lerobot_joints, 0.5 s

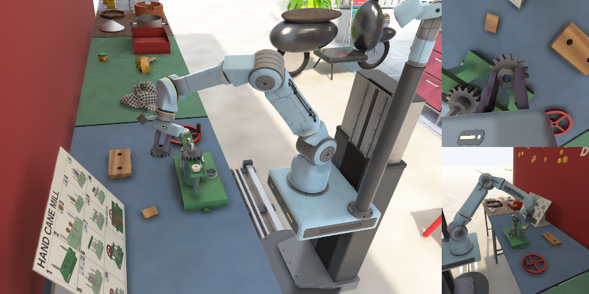R joints -15 34 -42 93 34 72 65, 630 -61 976, 30 30 -91, 73 -68 2, 27. Torso joints 436. Base. Camera 689 934 1650, -23 -79 -57, -97 24 5
{"j1.pos": -14.8, "j2.pos": 34.3, "j3.pos": -42.4, "j4.pos": 92.6, "j5.pos": 33.8, "j6.pos": 71.8, "j7.pos": 65.1, "grip.pos": 38, "t1.pos": 435.7, "forward.pos": 0.0, "left.pos": 0.0, "turn_left.pos": 0.0}

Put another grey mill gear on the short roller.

{"j1.pos": -31.6, "j2.pos": 20.9, "j3.pos": -59.4, "j4.pos": 107.4, "j5.pos": 30.3, "j6.pos": 59.3, "j7.pos": 93.4, "grip.pos": 23, "t1.pos": 435.8, "forward.pos": 0.0, "left.pos": 0.2, "turn_left.pos": 0.0}
